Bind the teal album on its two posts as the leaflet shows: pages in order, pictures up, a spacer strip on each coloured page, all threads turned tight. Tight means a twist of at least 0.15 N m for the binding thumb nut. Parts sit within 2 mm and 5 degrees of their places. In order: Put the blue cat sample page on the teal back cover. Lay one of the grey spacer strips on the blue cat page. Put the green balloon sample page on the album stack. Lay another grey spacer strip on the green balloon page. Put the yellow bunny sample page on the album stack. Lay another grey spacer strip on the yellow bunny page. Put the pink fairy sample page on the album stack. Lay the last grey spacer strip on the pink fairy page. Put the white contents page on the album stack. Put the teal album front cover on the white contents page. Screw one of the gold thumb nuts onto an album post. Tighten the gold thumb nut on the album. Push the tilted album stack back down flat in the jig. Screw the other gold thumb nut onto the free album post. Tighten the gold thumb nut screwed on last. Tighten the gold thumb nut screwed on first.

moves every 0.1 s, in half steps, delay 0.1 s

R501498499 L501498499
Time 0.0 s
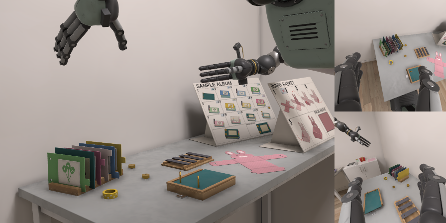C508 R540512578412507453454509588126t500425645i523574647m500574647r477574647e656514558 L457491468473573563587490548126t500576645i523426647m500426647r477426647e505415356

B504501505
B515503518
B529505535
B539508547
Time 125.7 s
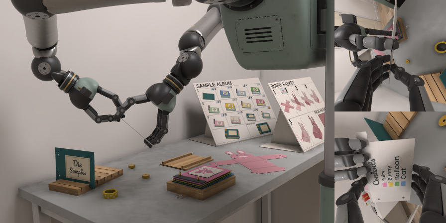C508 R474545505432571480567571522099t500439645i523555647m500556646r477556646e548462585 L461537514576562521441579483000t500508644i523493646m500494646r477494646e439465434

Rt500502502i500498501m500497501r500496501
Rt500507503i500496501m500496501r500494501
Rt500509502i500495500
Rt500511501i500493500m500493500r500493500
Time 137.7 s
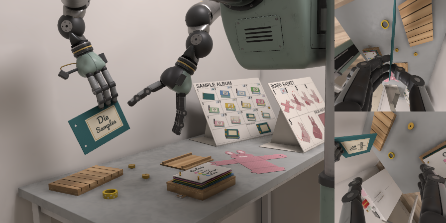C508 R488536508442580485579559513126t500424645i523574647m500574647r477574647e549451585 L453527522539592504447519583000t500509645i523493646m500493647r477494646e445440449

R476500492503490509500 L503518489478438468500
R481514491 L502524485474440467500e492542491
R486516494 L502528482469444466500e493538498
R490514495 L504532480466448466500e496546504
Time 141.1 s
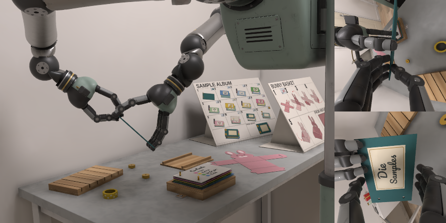C508 R474546505431569480566572521115t500432646i523565647m500565647r477565647e551467587 L460536514576561521441579484000t500509645i523493646m500493647r477494646e439463434

Rt500507499i500490499m500489499r500490499
Rt500497500i500502500m500502500r500501500
Rt500502502i500502501m500502501r500501501
Rt500508503i500501501m500501501r500500501 L503500500499500501500
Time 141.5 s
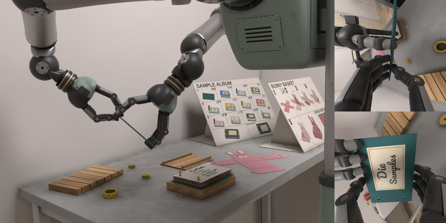C508 R474546505431569480566572520110t500433645i523561647m500561647r477561647e551467587 L460536514576561521441579484000t500509645i523493646m500493647r477493646e439463434

Rt500512502i500493501m500492501r500492501
Ri500493500
Ri500493500
Rt500510501i500495500m500495500
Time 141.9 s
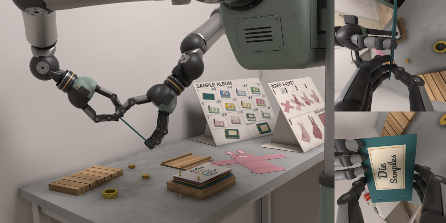C508 R474546505431569480566572520106t500436646i523559647m500559647r477559647e551467587 L460536514576562521441579483000t500508645i523493646m500493647r477493646e439463434

L504498499
hold
Lt500492497i500505498m500505498r500504499
Lt500499500i500501500m500501500r500501500
Lt500501500i500499500m500499500r500499500
hold
R504498499 L499494499t500501499i500499499m500499499r500499499
L490486495i500499500m500499500r500499500
R510502502497504497500 L489492502494494508500t500505500i500495500m500495500r500495500
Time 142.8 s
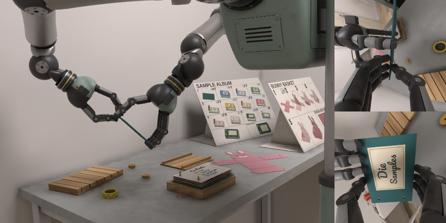C508 R474546505431569480566572521106t500436645i523559647m500559647r477559647e551467587 L459535514576562521441579483002t500511645i523491646m500491647r477492646e439463434

R518504505497508491500 L495508515484486521500t500509500i500491500m500491500r500491500
R536512510494516481500 L516534532471478533500t500511500i500489500m500489500r500489500
R560520515490528469500 L541562550465472544500t500512500i500488500m500488500r500488500
R581528523487540460500 L559578560464468550500t500513500i500488500m500487499r500488500
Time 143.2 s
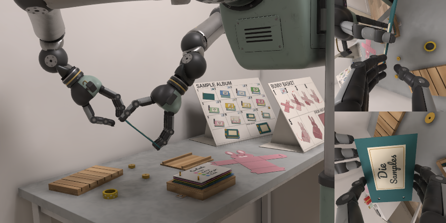C508 R482549507439578484578562507106t500436645i523560647m500560646r477559647e549466586 L461543520557581517429558460022t500520645i523480646m500481647r477481646e440463438

R594534530486546453500e483480488 L563582562466464551500t500511500i500487500m500489499r500489500
R598538532488552449500 L562584560470462553500i500489500m500493500
R605540531492556447500i500494501m500495501r500497500 L562586560474460554500i500494500
R604540529499558449500 L552582550481466547500i500500501
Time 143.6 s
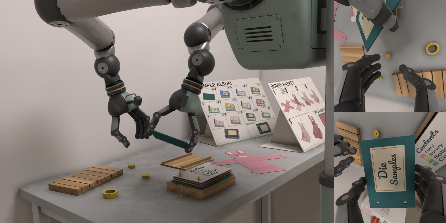C508 R504558513466594493590530470105t500437645i523560647m500559646r477557647e546464584 L473562533518598506431517430042t500530645i523467646m500471647r477471647e447469461

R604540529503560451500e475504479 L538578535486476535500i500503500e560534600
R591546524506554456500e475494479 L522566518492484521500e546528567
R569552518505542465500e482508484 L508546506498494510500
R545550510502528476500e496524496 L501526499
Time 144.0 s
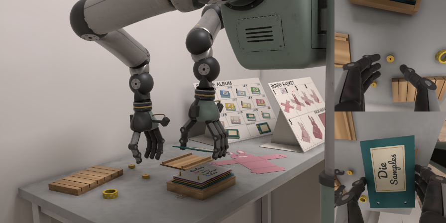C508 R522567519493600502579506439105t500437645i523560647m500559646r477557647e542464581 L479576539501600500439500421043t500531645i523470647m500470647r477470647e456474475

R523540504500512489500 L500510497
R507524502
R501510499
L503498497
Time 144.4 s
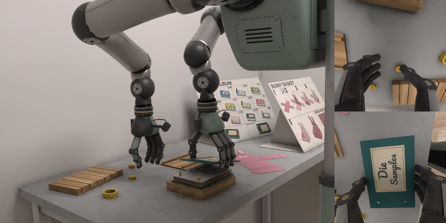C508 R526575520502600502573500432105t500437645i523560647m500559647r477557647e542469580 L479578539500600500439500421043t500531645i523470646m500470647r477470647e457476476

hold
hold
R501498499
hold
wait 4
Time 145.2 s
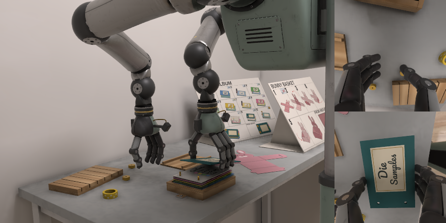C508 R526575520502600502573500432105t500437645i523560647m500559646r477557647e542469580 L479578539500600500439500421043t500531645i523470646m500470647r477470647e457476476

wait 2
R501498499504502499500 L487498495500508500500
R500498497509502495500 L469498493500520500500
R497498494513500491500 L445498488500534500500
R495500491517500489500e448480444 L430498486500542500500
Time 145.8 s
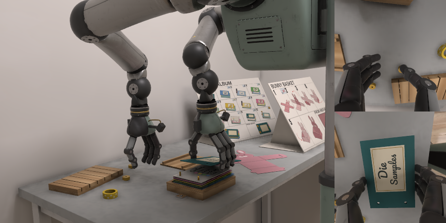C508 R526575520504600506573501432105t500437645i523560647m500559646r477557647e539469577 L474579538500600500431500428043t500531645i523470646m500470647r477470647e456475475

R495500491520500489500e442470431 L440498488500536500500
R496500493520500489500e446470427 L461498490500526500500
R499500496516500491500e461478441 L483498497500514500500
R500498497510500493500
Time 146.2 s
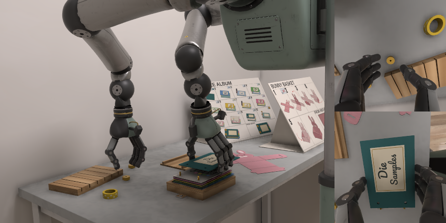C508 R525575519513597520573505432105t500437645i523560647m500559646r477557647e527464563 L462579536501600500415500447043t500531645i523470646m500470647r477470647e453472472

Re491494484
L504498499
hold
hold
